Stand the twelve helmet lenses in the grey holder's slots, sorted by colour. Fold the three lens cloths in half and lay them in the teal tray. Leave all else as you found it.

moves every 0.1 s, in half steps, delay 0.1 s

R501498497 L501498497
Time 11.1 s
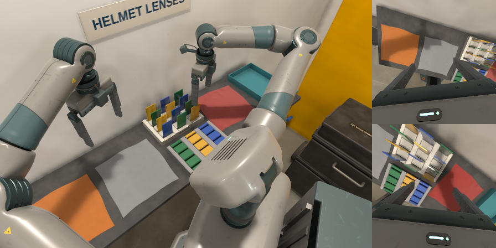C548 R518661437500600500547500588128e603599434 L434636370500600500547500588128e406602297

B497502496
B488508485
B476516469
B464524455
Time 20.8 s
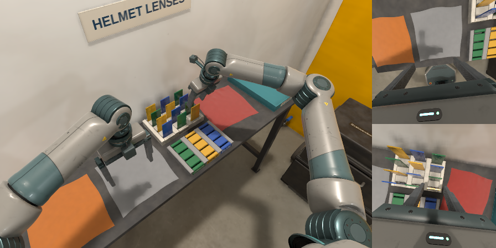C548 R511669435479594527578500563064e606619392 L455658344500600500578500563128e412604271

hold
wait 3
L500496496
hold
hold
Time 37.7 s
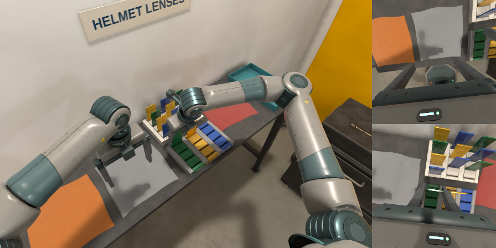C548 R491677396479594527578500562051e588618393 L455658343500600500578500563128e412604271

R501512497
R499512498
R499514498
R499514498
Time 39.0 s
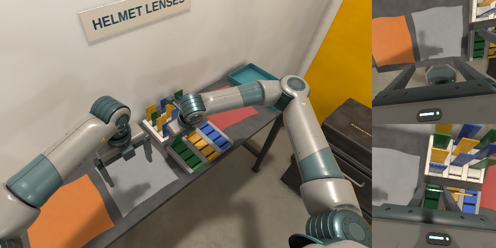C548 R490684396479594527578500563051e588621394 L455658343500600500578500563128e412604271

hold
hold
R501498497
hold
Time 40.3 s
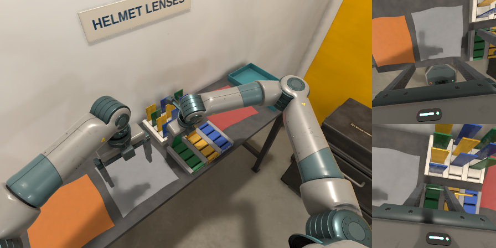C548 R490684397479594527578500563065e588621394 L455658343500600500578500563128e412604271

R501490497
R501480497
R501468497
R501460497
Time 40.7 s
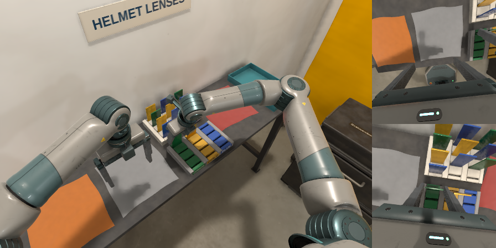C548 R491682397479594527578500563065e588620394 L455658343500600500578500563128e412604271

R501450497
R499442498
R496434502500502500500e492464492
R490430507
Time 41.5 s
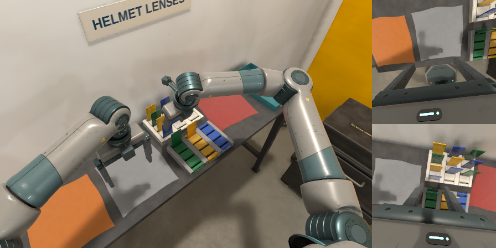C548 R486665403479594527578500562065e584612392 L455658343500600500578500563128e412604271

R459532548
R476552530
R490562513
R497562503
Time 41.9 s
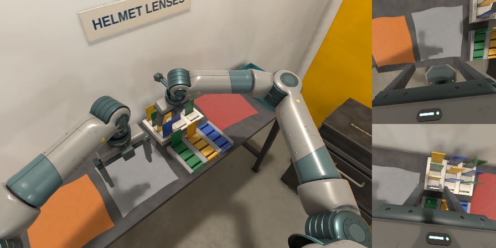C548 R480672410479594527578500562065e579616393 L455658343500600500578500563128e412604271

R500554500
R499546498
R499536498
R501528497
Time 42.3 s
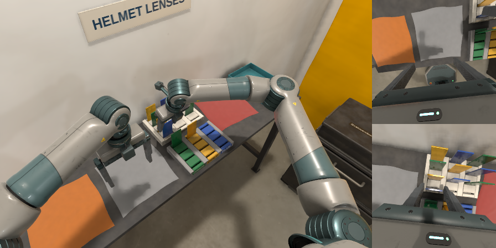C548 R480681410479594527578500562065e579621394 L455658343500600500578500563128e412604271

hold
R501506497
hold
hold
R499498498500500500496
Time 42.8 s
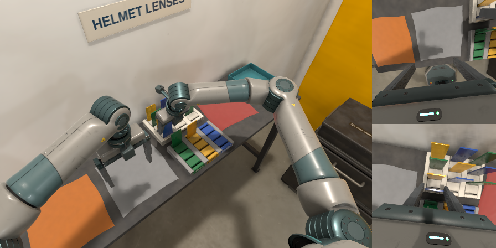C548 R480683410479594527578500562065e579622394 L455658343500600500578500563128e412604271

hold
R501498497500500500496
hold
R501498497500500500496
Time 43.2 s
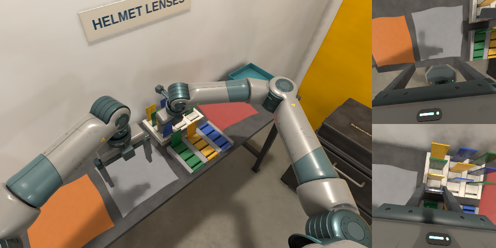C548 R480684410479594527578500562057e579622394 L455658343500600500578500563128e412604271

hold
R499498498500500500496
hold
R501498497500500500496
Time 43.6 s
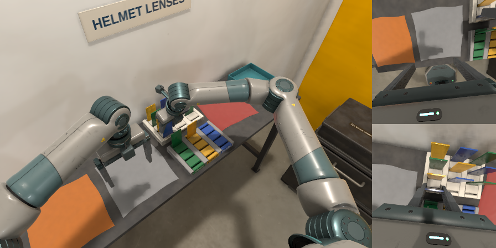C548 R480684410479594527578500562051e579622394 L455658343500600500578500563128e412604271

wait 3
R499490498
R499482498
R498468496
R500460496e494478496
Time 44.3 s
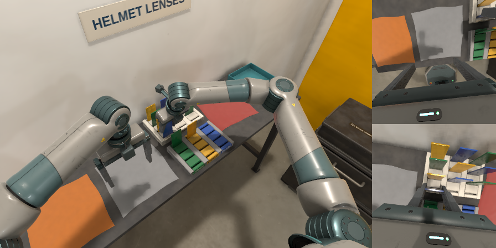C548 R480682410479594527578500562051e579621394 L455658343500600500578500563128e412604271

R500450496e498470494
R504446498e498472494
R519450498
R539460499
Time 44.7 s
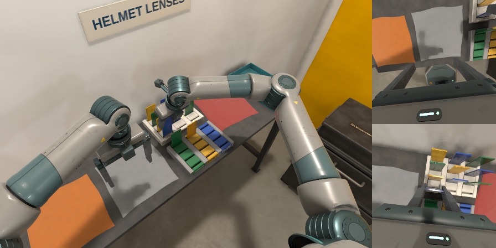C548 R480674410479594527578500562051e580617393 L455658343500600500578500563128e412604271

R556474500
R568486501
R571494509
R571496518
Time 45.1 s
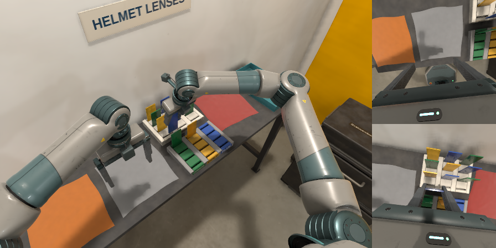C548 R489671410478594527578500562051e590616393 L455658343500600500578500563128e412604271

R564498527
R561498535
R559498540
R559498542
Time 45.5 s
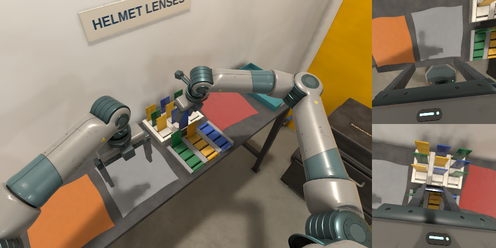C548 R500670415479594527578500562051e600618393 L455658343500600500578500563128e412604271

R559498542
R559498540e545504494
R560498533
R562496523
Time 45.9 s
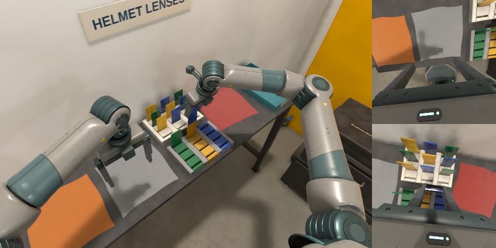C548 R510671423479594527578500562051e609619392 L455658343500600500578500563128e412604271

R559496501
R553500482
R538510473
R525520476
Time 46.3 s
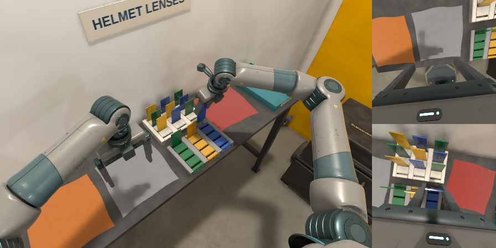C548 R520671423478594527578500562051e618620390 L455658343500600500578500563128e412604271

R513524484
R506522493
R502514495
hold
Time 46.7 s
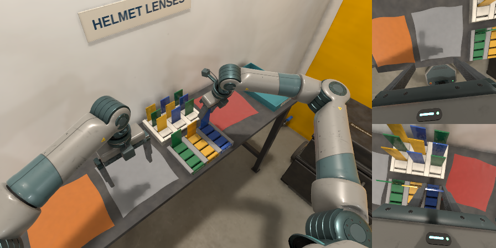C548 R522675421479594527578500562051e620622390 L455658343500600500578500563128e412604271

hold
hold
hold
R499500498
R499504498
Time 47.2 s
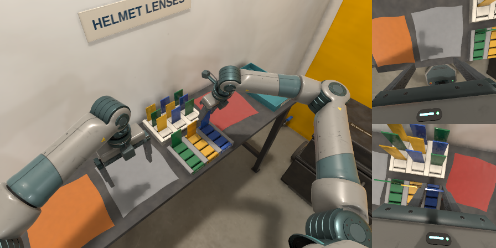C548 R522676421479594527578500562051e620623390 L455658343500600500578500563128e412604271

R499508498
R499512498
R499512498
R501512497
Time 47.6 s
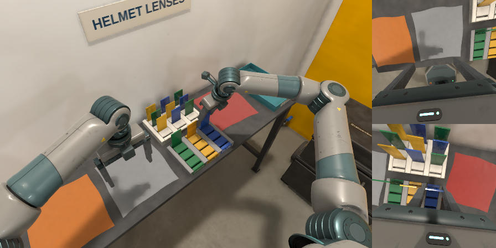C548 R522678421479594527578500562051e620624390 L455658343500600500578500563128e412604271

R501512497
R501512497
R498512496500498500500
R498512496
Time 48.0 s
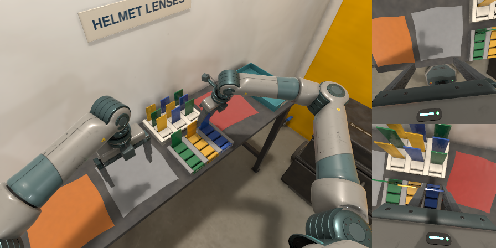C548 R522680421479594527578500562051e620625390 L455658343500600500578500563128e412604271

R498512496
R499512498
R499512498
R501512497
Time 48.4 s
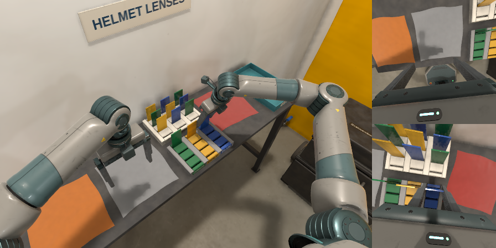C548 R522683421479594526578500563051e620626390 L455658343500600500578500563128e412604271

R501508497502500499500
hold
R499498498500500500500
hold
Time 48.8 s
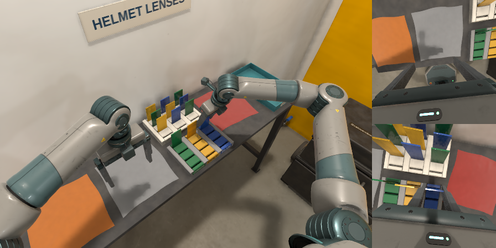C548 R522684421479594527578500563051e620626390 L455658343500600500578500563128e412604271

hold
hold
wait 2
R499498498502500499514
hold
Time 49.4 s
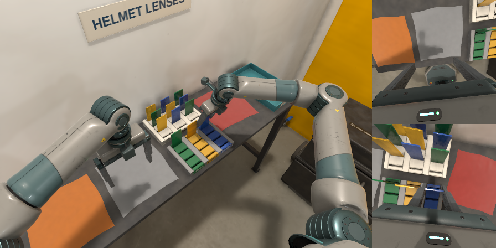C548 R522684421479594526578500563056e620626390 L455658343500600500578500563128e412604271

hold
R500496496
hold
hold
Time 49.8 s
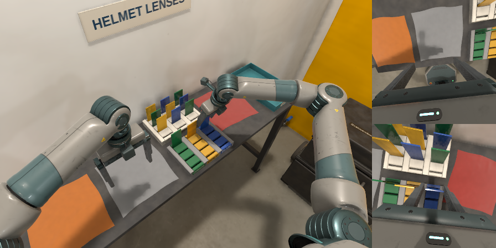C548 R522684421479594527578499563065e620626390 L455658343500600500578500563128e412604271

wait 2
R499490498
R499480498
R499468498
R499458498
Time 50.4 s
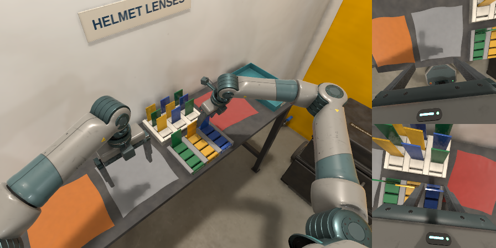C548 R522682421479594527578499563065e620625390 L455658343500600500578500563128e412604271

R500448496
R499440498
R495432504
R487430514498502501500
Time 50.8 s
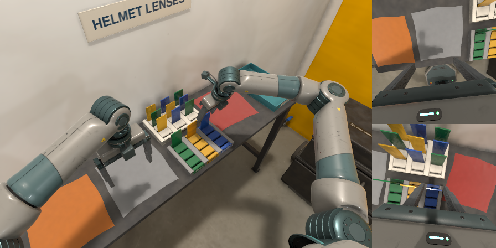C548 R522674421479594527578499563065e619622390 L455658343500600500578500563128e412604271

R470444532
R457464551
R447484564
R443494570e427488512
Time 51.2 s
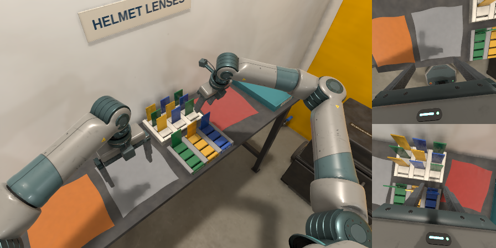C548 R517665427479594526578501562065e611619391 L455658343500600500578500563128e412604271

R443500570503500501500e427496512
R446506567e428496509
R457526553e443514509
R470548537
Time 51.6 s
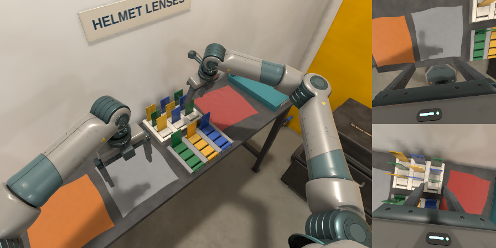C548 R508666439479594526578501562065e599618393 L455658343500600500578500563128e412604271

R484564520
R494566507
R497558499
R499548498
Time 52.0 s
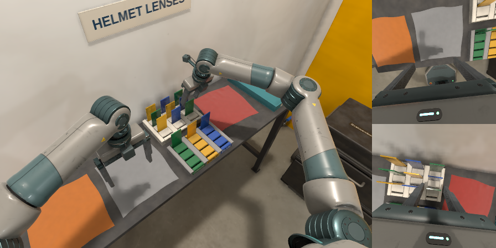C548 R505676443479594526578500562065e598623394 L455658343500600500578500563128e412604271

R498536496
R501528497
R501516497
hold
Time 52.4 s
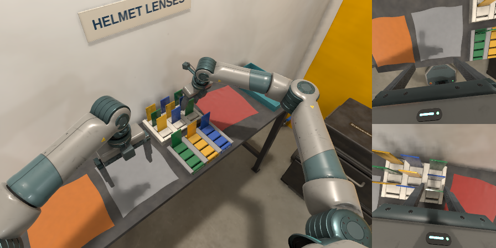C548 R505683443479594527578500562065e599626394 L455658343500600500578500563128e412604271

hold
hold
R498496496500500500496
hold
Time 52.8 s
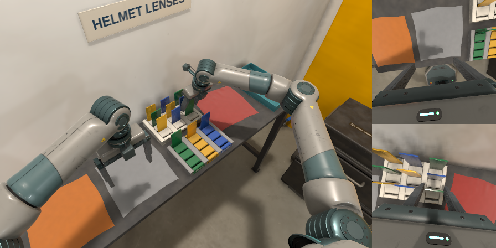C548 R505684443479594527578500562061e599626394 L455658343500600500578500563128e412604271

R500496496500500500496
R501496497
R501496497500500500496
hold
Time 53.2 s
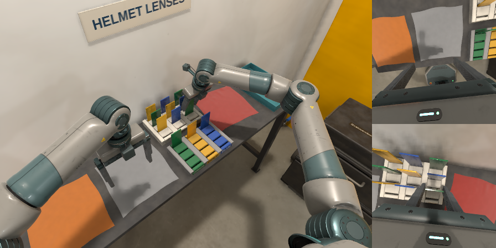C548 R505684443479594526578500562053e599626394 L455658343500600500578500563128e412604271

R499498498500500500496
hold
R499498498502500499496
hold
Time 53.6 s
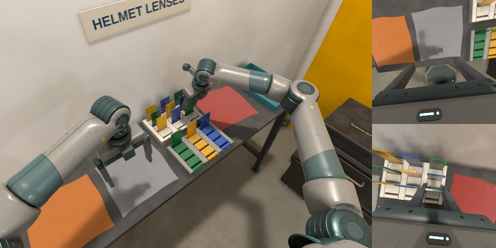C548 R505684443479594526578500562051e598626394 L455658343500600500578500563128e412604271

hold
hold
R501490497
R500480496
R500468496
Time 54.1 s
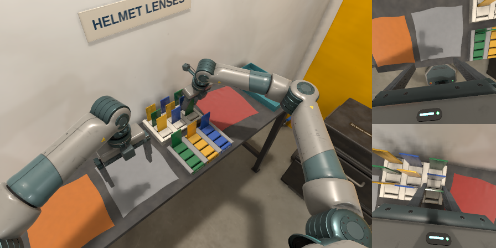C548 R505683443479594527578500562051e598626394 L455658343500600500578500563128e412604271

R500458496
R499446498
R499436498
R498424496
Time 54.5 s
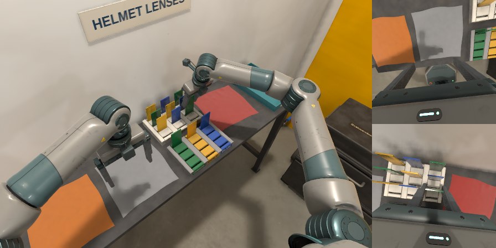C548 R505675443479594527578500562051e598623394 L455658343500600500578500563128e412604271

R500418496
R498404496
R499398494
R497400477e483448490
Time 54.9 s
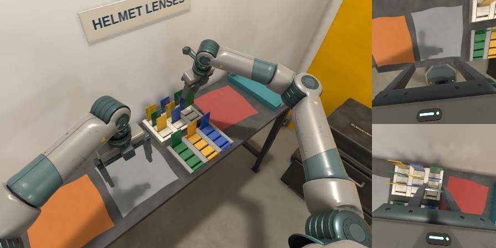C548 R505660443479594527578500562051e596616393 L455658343500600500578500563128e412604271

R495410457
R490438426
R488466405
R487488393
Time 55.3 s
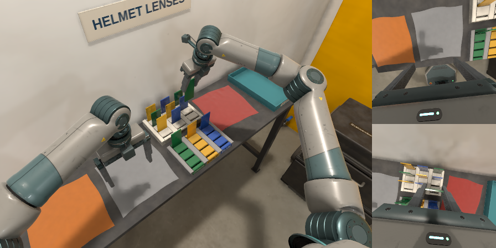C548 R503649434479594528578500562051e596609391 L455658343500600500578500563128e412604271

R485496389
R484498385
R485496384
R485498384
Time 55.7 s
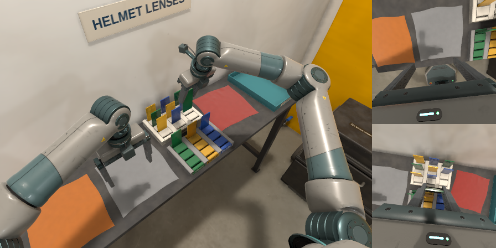C548 R501649415479594528579499562051e597608391 L455658343500600500578500563128e412604271

R485498384
R484502385e479482496
R485508389e474484496
R489532407e480498500
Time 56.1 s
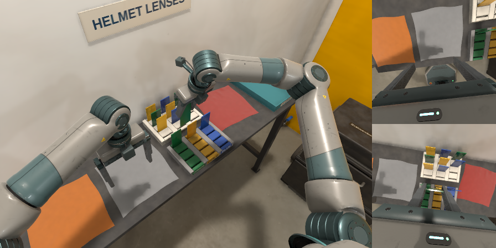C548 R498649397479594528579499562051e595605390 L455658343500600500578500563128e412604271

R492558431e485518506
R494580461e489534511
R497584482
R499580494
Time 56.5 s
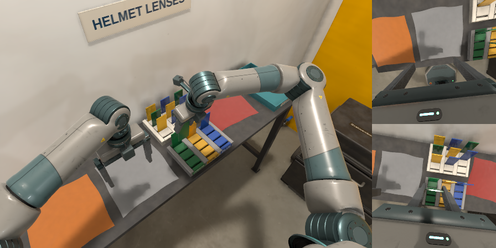C548 R497660388479594527578499562051e593608391 L455658343500600500578500563128e412604271

R500570496
R501560497
R501550497
R501538497
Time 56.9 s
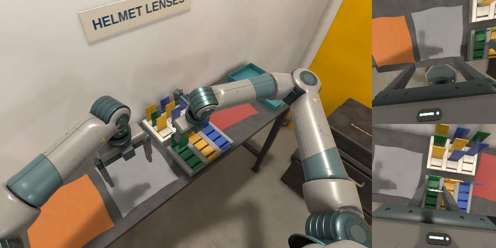C548 R497671388479594527578500562051e593614393 L455658343500600500578500563128e412604271

R501528497
R501516497
hold
R499500498
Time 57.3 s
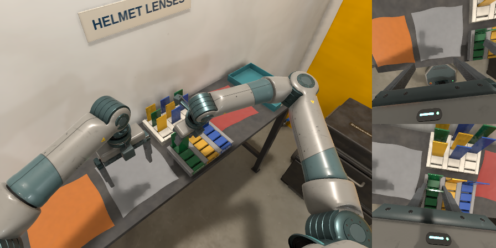C548 R497676388479594527578500562051e593617393 L455658343500600500578500563128e412604271

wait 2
R499500498
R501504497
R501510497
R501512497
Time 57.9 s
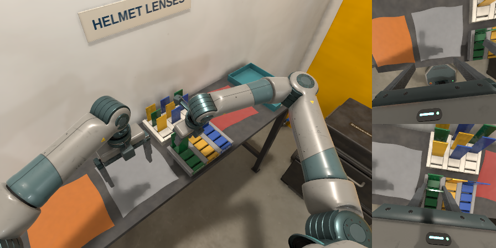C548 R497676388479594527578500562051e593617393 L455658343500600500578500563128e412604271

R499514498
R499512498
R499512498
R501512497
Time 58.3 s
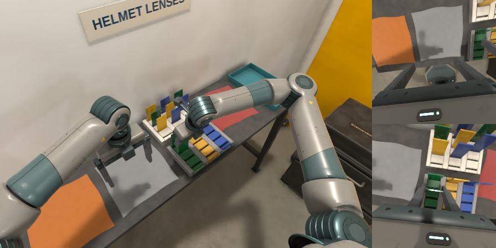C548 R497679388479594527578500562051e593619394 L455658343500600500578500563128e412604271

R501512497
R499512498
R499512498
R498512496500498500500
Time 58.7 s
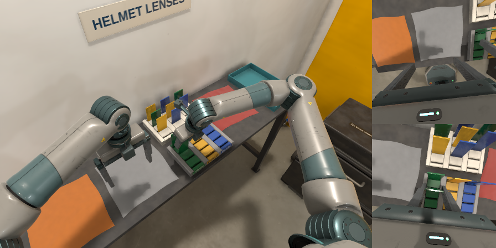C548 R497681388479594527578500562051e593620394 L455658343500600500578500563128e412604271

R498512496
R499512498
hold
hold
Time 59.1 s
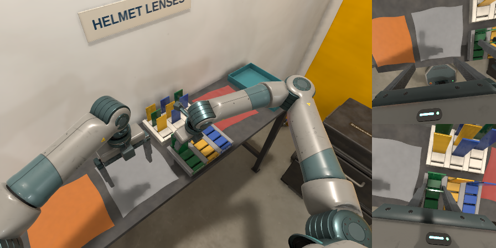C548 R497684388479594527578500563051e593621394 L455658343500600500578500563128e412604271

R501498497
hold
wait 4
R499498498500500500514
hold
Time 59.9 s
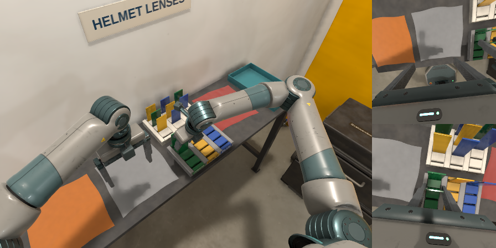C548 R497684388478594527578500563051e593621394 L455658343500600500578500563128e412604271

hold
R501498497
hold
hold
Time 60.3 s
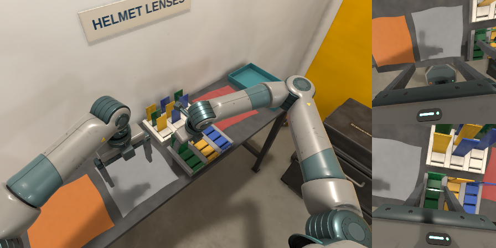C548 R497684388478594527578500563065e593621394 L455658343500600500578500563128e412604271

hold
R499490498
R499482498
R499470498
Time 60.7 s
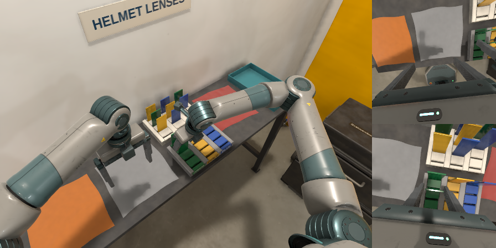C548 R497683388478594527578500563065e593621394 L455658343500600500578500563128e412604271

R501462497
R501452497
R501444497500502500500
R498436501
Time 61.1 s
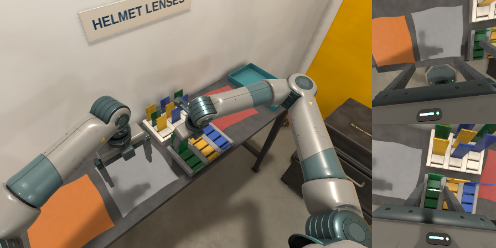C548 R497677388478594527578500563065e593618393 L455658343500600500578500563128e412604271

R492432506
R480442524
R464458544
R453478557
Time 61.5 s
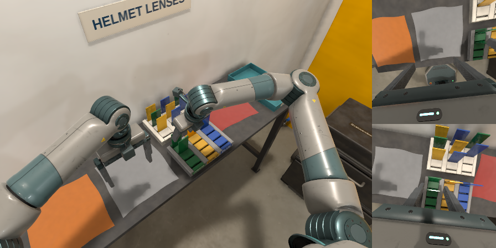C548 R495667391479594527578500562065e591613392 L455658343500600500578500563128e412604271

R447488564e452498499
R446496567e452500499
R446496567
R447498568
